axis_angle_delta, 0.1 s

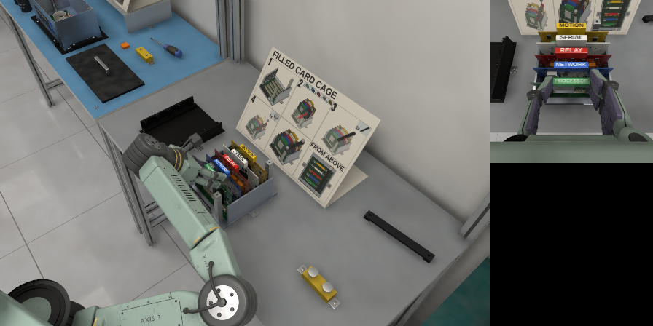R 735 -43 143, 61 -25 -75, -39 -92 0, 61. Base. Camera 174 -461 989, 57 32 -76, 48 -87 0

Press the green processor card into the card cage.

position: 0.1 0.0 -1.3; rotation: 0.28 0.96 0.00 1.1; gripper: 5.0
base: 0.0 0.0 0.0
